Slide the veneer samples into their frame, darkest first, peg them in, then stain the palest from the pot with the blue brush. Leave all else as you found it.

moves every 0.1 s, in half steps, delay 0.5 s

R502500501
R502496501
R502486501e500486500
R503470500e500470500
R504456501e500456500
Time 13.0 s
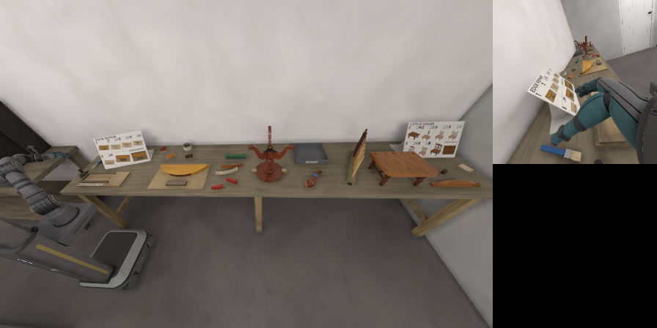C544 R125683500528542586595501468081t513490603i518589604m503590605e143646417

R504444501e501450498
R502440501e501448498
R502440501e501448498
R502446501e500450500
R503450500e500450500
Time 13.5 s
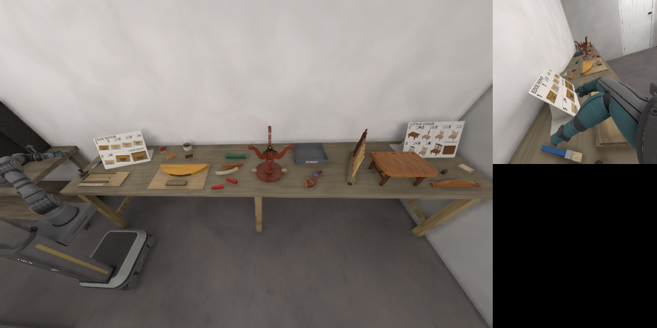C544 R124680500528542586595501468081t513490603i518589604m503590605e143643417

R503452500e500450500
R503450500e500450500
R502452501e500452500
R502452501e500452500
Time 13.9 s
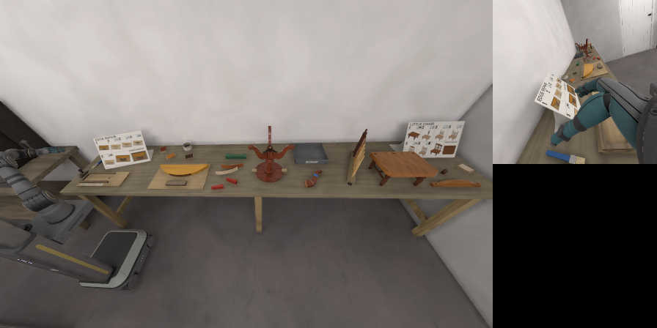C544 R125670500528542586595501468081t513490603i518589604m503590605e143634417

R502452501e500452500
R504450501e500450500
R504454501e500452500
R503466500e499456502
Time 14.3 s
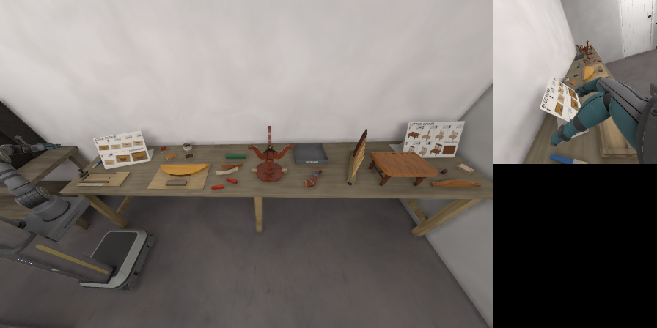C544 R125661500528542586595501468081t513490603i518589604m503590605e143625417

R502482501e498472503
hold
hold
hold
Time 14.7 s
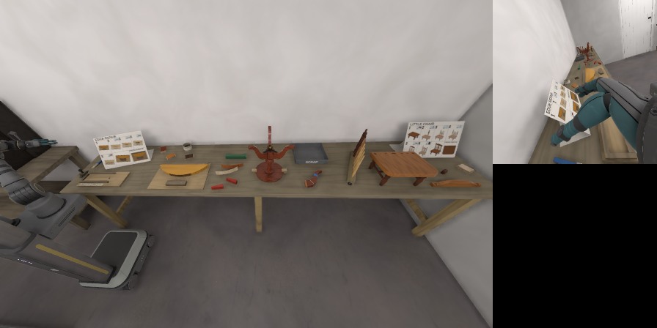C544 R124652500528542586595501468081t513490603i518589604m503590605e143616417

hold
hold
hold
hold
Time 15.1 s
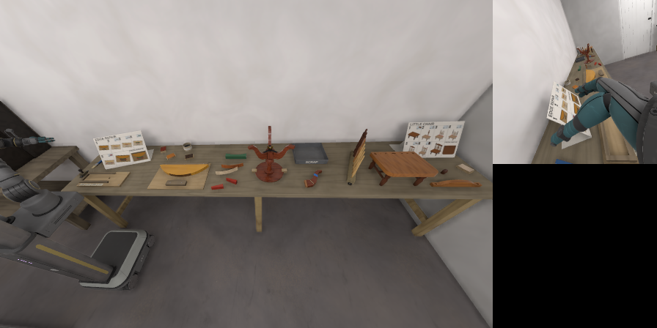C544 R125647500528542586595501468081t513490603i518589604m503590605e143610417

R507496505502498494500
R511494508505496486500
R515492513507494476500
R516488519509492467500
R517486521511490456500
R514482525514486449500
R507480525517482438500e481512496
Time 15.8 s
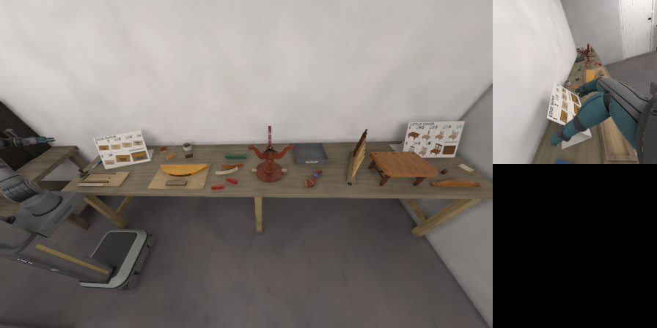C544 R125647500529541586595500469081t513490603i518589604m503590605e143610417

R500478524515478430500e477514494
R488480524515474423500e476514496
R475484519514472414500e478514497
R461494514513468409500e475514497
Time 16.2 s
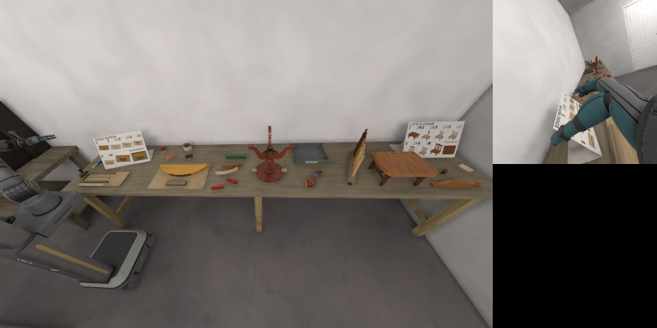C544 R127645503532531590595483473081t513490603i518589604m503590605e142611418

R448508505512462403500e475516494
R436526497508458398500e474516492
R430550485505456396500e472518490
R430572475500454395500e474518489
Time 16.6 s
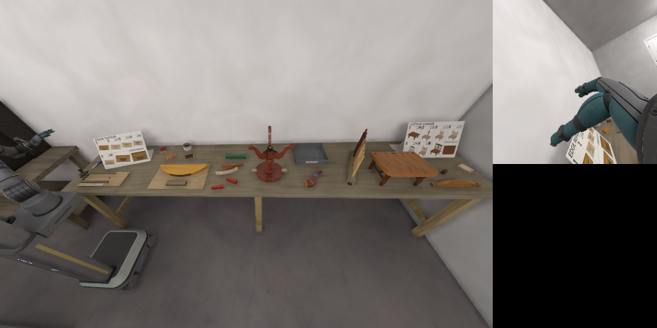C544 R127641508527508596582446481081t513490603i518589604m503590605e138613417

R440592467494450398500e476516488
R459602471482448407500
R485598490468450424500
R517586517450458443500
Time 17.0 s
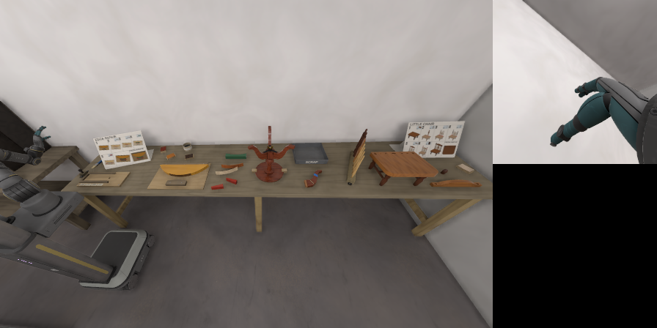C544 R117641510504491600539408490081t513490603i518589604m503590605e133616416

R553570540436472455500
R588560549430488461500
R621556546429504462500
R650552537433516460500
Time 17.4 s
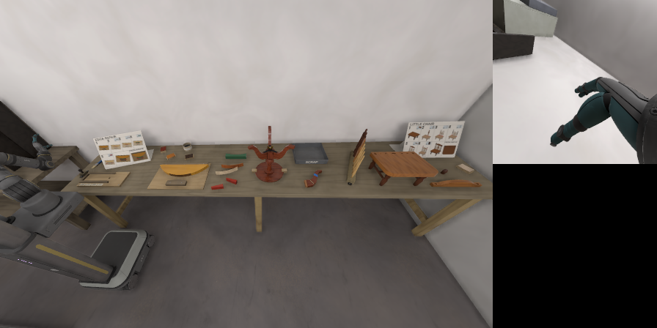C544 R104657504470503595477403495081t513490603i518589604m503590605e129619414

R675546525438526459500
R694538512444534458500e565466502
R705530500451542458500e564468496
R712518487458546458500
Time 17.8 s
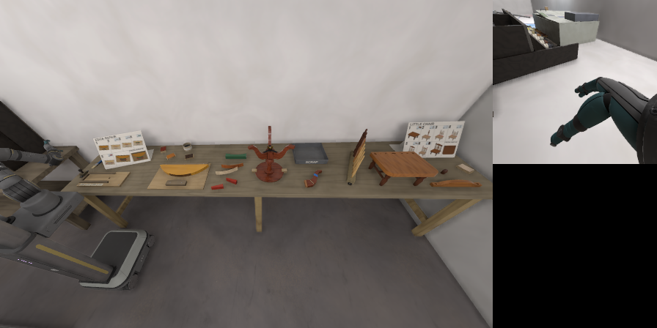C544 R111673509460546579446418520081t513490603i518589604m503590605e135615416

R709506478467546460500
R700496469474546460500
R686488465479544463500e538482488
R667482461484542467500e538484485
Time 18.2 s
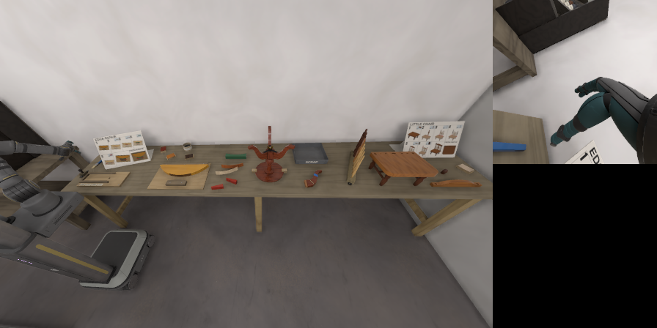C544 R142683514486581556435449556081t513490603i518589604m503590605e145609418

R647478461489536470500e532486486
R621478463492530473500e521492488
R595478469495524479500e516494492
R572482475497518483500e512496494
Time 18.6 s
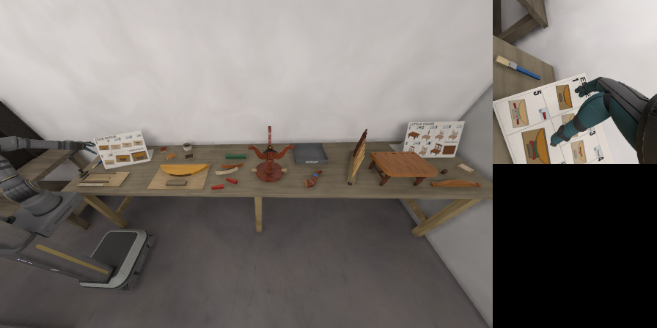C544 R182686510522591535447481582081t513490603i518589604m503590605e155605417

R548488485498512489500e508496496
R525494493
hold
hold
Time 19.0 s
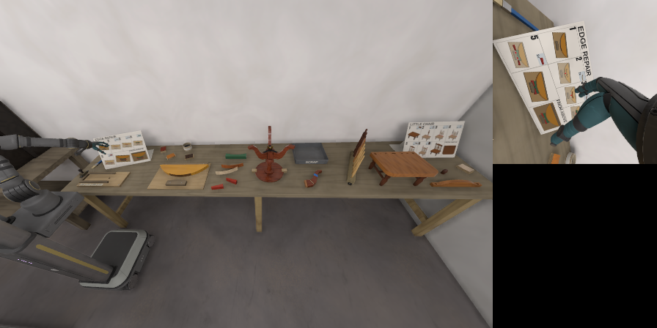C544 R214681501548586519468497595081t513490603i518589604m503590605e162602414

hold
hold
R500500500 B501495500
B503488500
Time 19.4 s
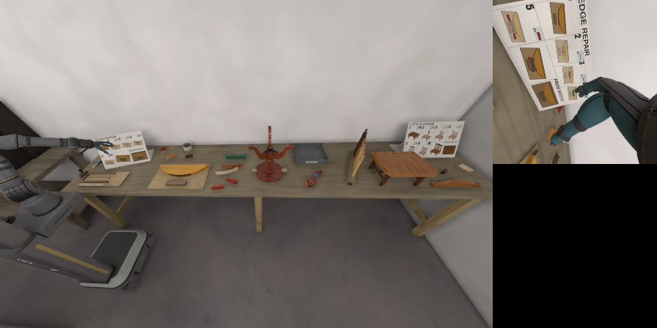C544 R222679498554583514475500597081t513490603i518589604m503590605e163601413

B505479500
B507472500
B509464500
B510457499
B511450499
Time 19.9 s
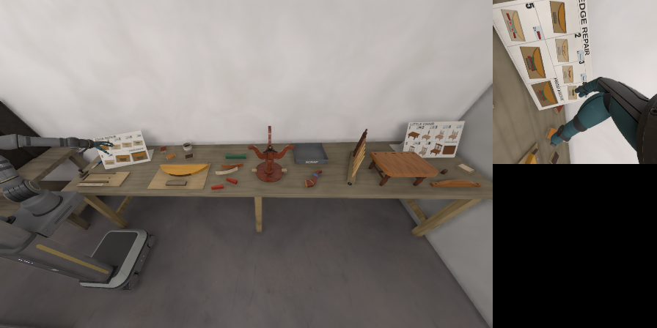C544 R223679498554583514475500597081t513490603i518589604m503590605e163601413

B513445500
B515440500
B515436499
B516433499
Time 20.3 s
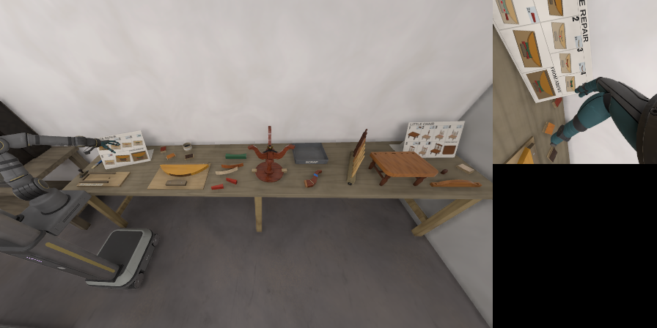C544 R236679501554583514475500597081t513490603i518589604m503590605e175601415

B516430500
B517429500
B517429499
B517430499
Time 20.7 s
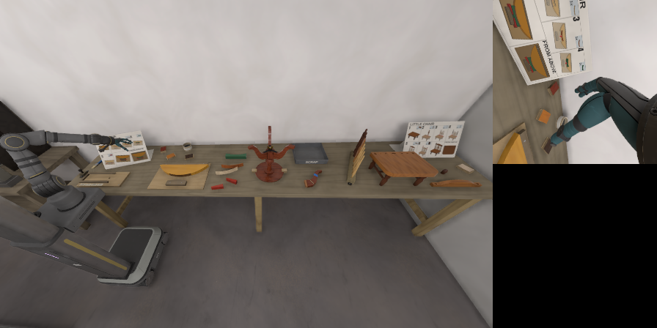C544 R260679505554583514475500597081t513490603i518589604m503590605e198601419

B516431499
B516434500
B515437500
B514442500
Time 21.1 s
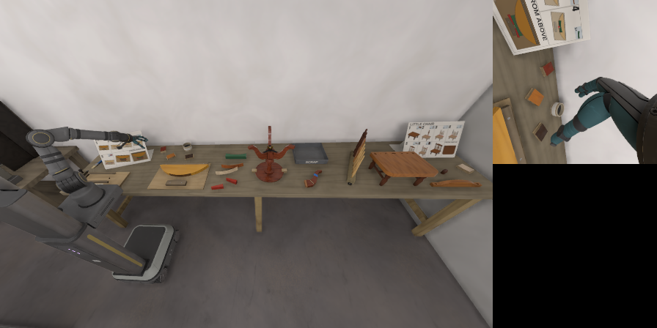C544 R291679510554583514475500597081t513490603i518589604m503590605e227601424

B512447499
B511453499
B510460500
B508468500
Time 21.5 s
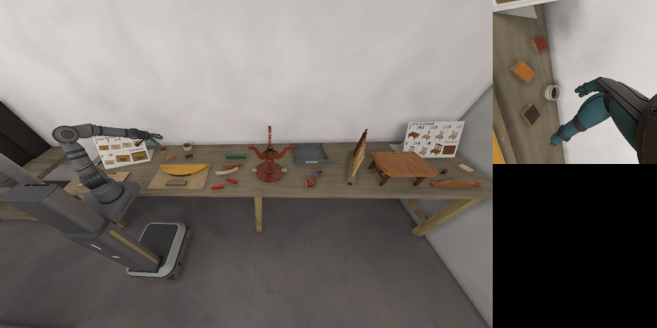C544 R320679515554583514475500597081t513490603i518589604m503590605e257601429

B506475500
B504483500
B502491500
hold
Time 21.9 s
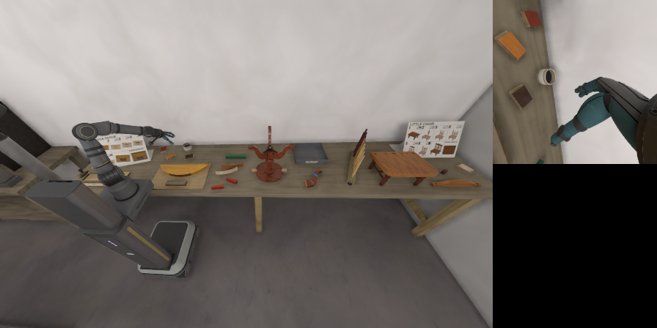C544 R342679518554583514475500597081t513490603i518589604m503590605e280601433

hold
hold
hold
R502504501
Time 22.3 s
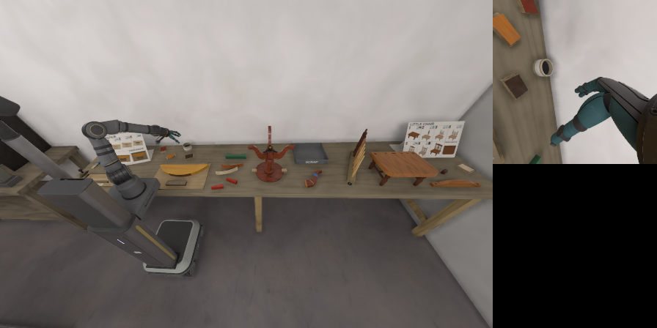C544 R352679520554583514475500597081t513490603i518589604m503590605e292601435

R500526510t500505501i500495501m500495500
R499554519499500502500
R498586528t500504501i500495501m500495500e482542578
R496604534499500504500t500506500i500495500m500495500e472562595
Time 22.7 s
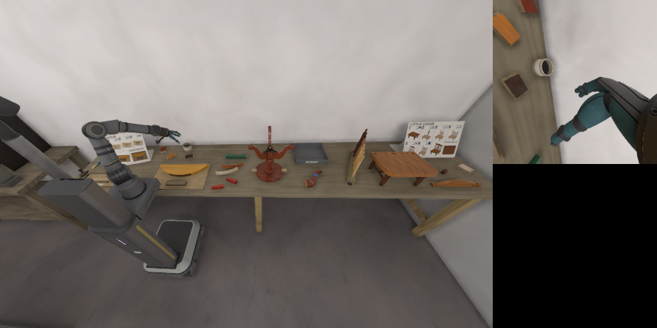C544 R352679520554583514475500597081t513490603i518589604m503590605e292601435

R492616536499500504500m500495500e470578601
R489616536500500507500t500505501i500498500m500499500e476584593
R486616537499498509500t500515501i500491501m500495500e484588582
R487614535499498509500t499500500i500499500m500498500
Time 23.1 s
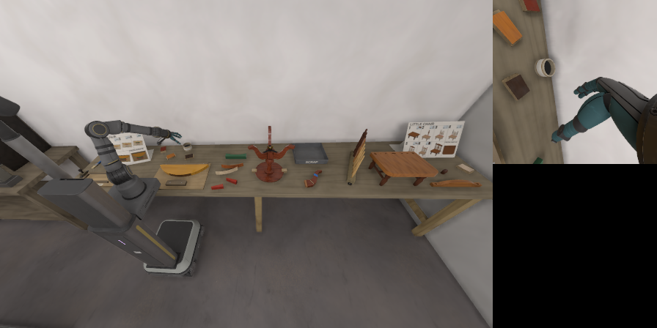C544 R352685522554583513475500597078t513494604i518584605m503586605e292603439

R493610531t500498499
R499602526499500504500i500504499
R506588519
R512570511500500503500
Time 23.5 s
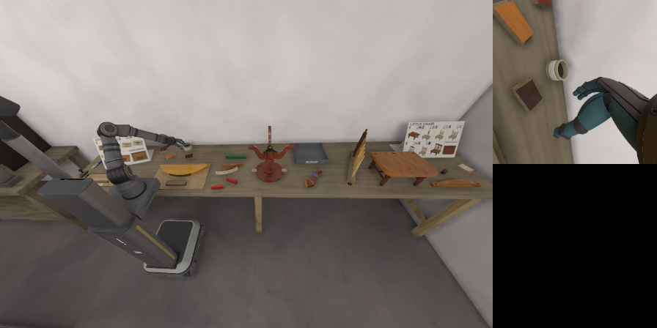C544 R350707529551585513475500597069t513499605i518580605m504582605e287615457

R509542504
R506518502
hold
hold
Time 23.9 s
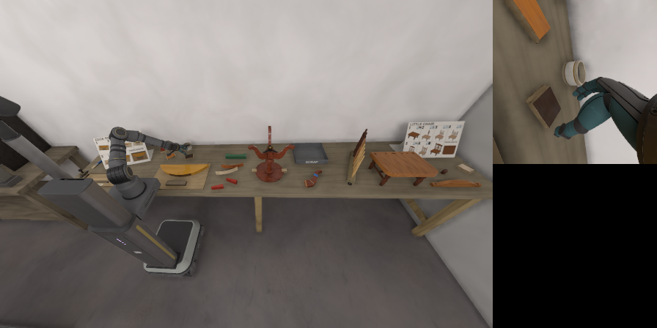C544 R348727534548587512475500597067t513500604i518579605m504579605e287632469

R500498500
hold
hold
hold
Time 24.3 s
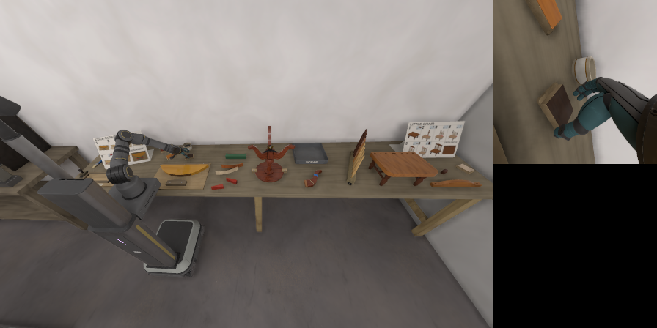C544 R350735535547587512475500597068t513499604i518580605m504579605e289640473

R502496501
hold
hold
R500500500
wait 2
R501512498e497514505
R501522498e493522507
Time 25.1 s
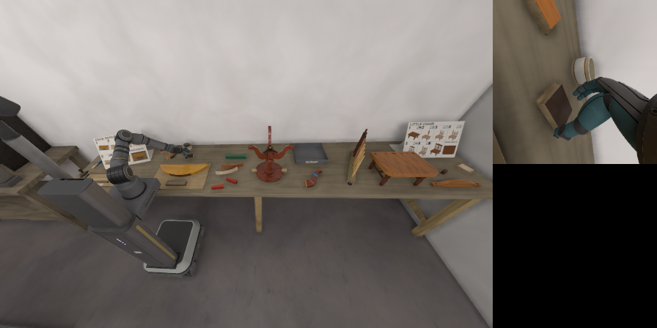C544 R350734535547587512475500597068t513499604i518580605m504579605e289639473

R500528500
R500528500
hold
R501508498
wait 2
R500500500
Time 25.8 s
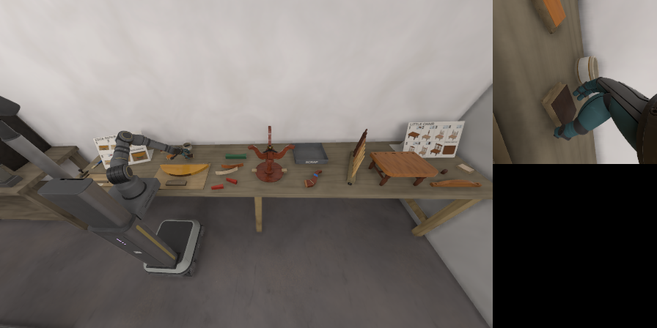C544 R350737535547587512475500597068t513499604i518580605m504579605e288643474

hold
hold
R500502500
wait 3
Rt500504500i500496500m500497500
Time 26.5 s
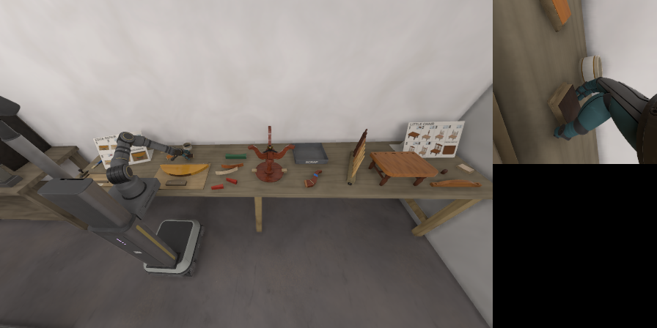C544 R350740535547587512475500597068t513499604i518580605m504579605e288645474

Rt500506500i500494500m500495500
Rt500506500i500494500m500495500
Rt500506500i500494500m500495500
Rt500506500i500494500m500495500
Rt500505500i500494500m500495500
Rt500505500i500495500m500495500
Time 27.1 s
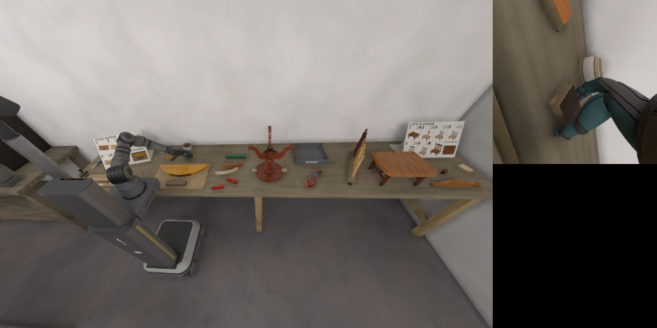C544 R350740535547587512475500597065t513501604i518578605m504578605e288645474

Rt500500501i500499500m500495500
Rt500504500i500497500m500499500
Rt500511499i500494500m500498499
Rt501518498i500490499m500497499
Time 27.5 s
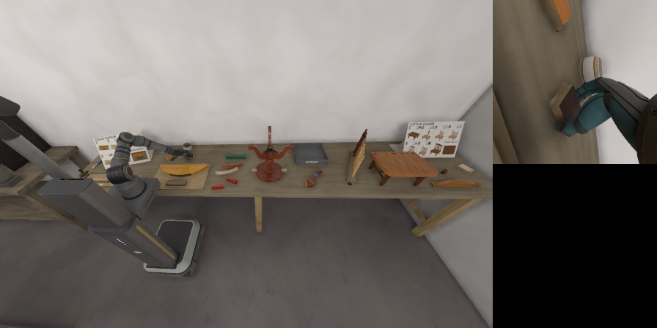C544 R350740535547587512475500597051t513508604i517571605m504572605e288645474

Rt501518498i500489499m500495499
R500496500i500488499m500493499
R500476500
R493452500500498500500
R467436494500490500500i500488499
R438434491500480500500
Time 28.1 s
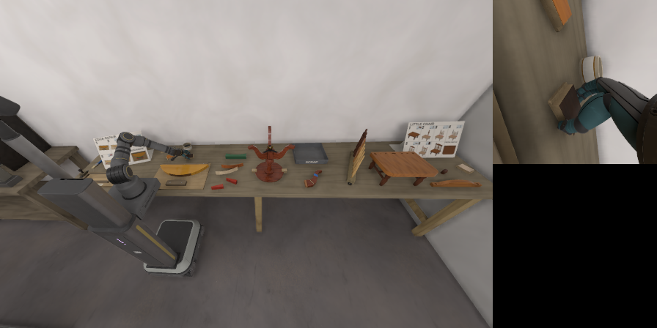C544 R350740535547587512475500597047t513510604i517570605m504570605e288645474

R410436486500472500500e458436456
R396442481500468500500e455438449
R387452477499464502500e456442445
R383460472499464502500e461448444
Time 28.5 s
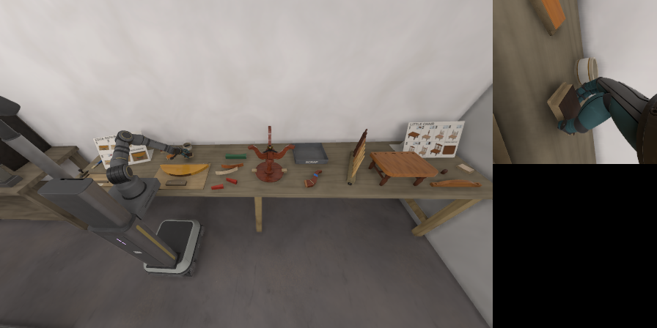C544 R349735535547587513474500597047t513510605i518569605m504570605e288641473

R381472470500464500500
R381480468500464500500
R379492467500464500500
R379500464497464500500e468478455
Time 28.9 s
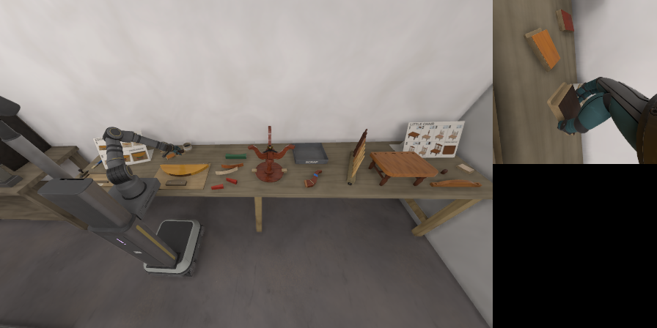C544 R332723533544587521457500590047t513510605i518569605m504569605e281629466

R380508462497466500500e466488459
R381514460499466502500e465496463
R383518457502468501500
R386518454500468500500
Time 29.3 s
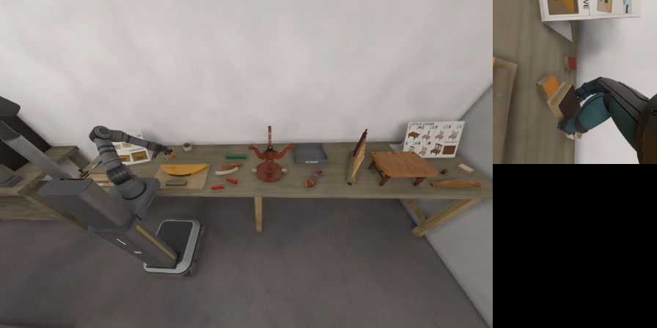C544 R310718527538587531437500578047t513510605i518569605m504569605e274621455

R387518452500470500500
R388516451499470502500e469500461
R390514445499470502500
R391512440499472502500
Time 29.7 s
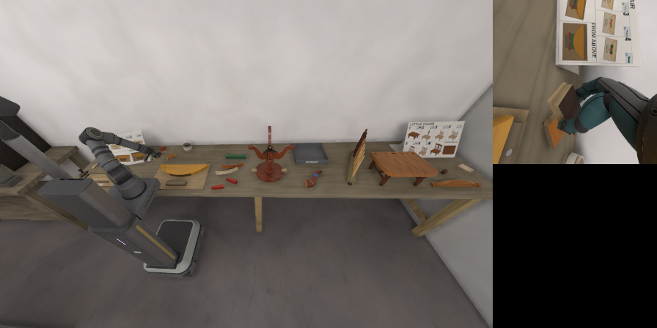C544 R287720520530588538422500562047t513510605i518569605m504569605e268618447

R392512439500474500500
R392510439500474500500
R394508435500474500500e477504449
R395506434499476502500
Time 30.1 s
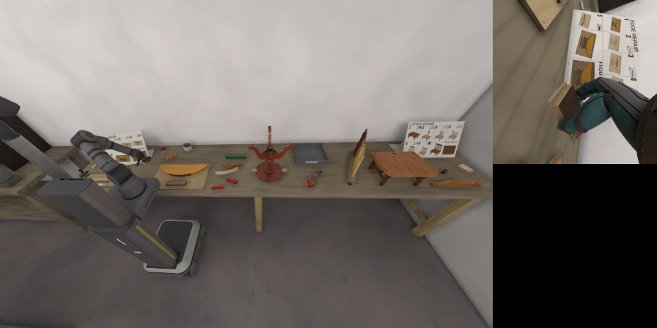C544 R265723511522587543411500546047t513510605i518569605m504569605e262617440

R397506430499478502500
R397506430499478502500
R399508429500478500500
R405512433500480500500
